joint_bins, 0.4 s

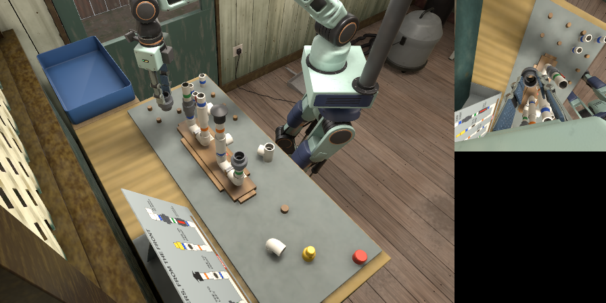R joints -32 42 -14 60 9 79 37, 587 263 261, 0 0 -100, -29 -96 0, 33. Torso joints 415. Base. Camera 362 1001 926, 3 -61 -79, -100 -3 -1

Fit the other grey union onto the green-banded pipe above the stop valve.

129 90 125 156 122 138 122 0 128 128 128 128
